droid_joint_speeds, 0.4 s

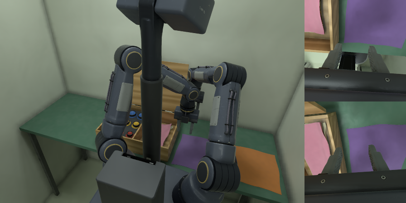R joints -25 47 -4 74 -17 67 30, 537 -39 192, 0 1 -100, -1 -100 -1, 50. L joints -47 35 -5 104 -15 55 52, 355 -38 191, 0 0 -100, 0 -100 0, 50. Torso joints 512. Base. Camera -417 -138 846, 79 28 -54, 33 -94 0

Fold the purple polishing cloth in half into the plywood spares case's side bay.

[0.05, -0.03, -0.01, 0.10, -0.01, -0.09, -0.03, 0.62, -0.04, 0.09, 0.01, -0.02, 0.01, -0.05, 0.06, 0.62, 0.000, 0.000, -0.001, -0.001]
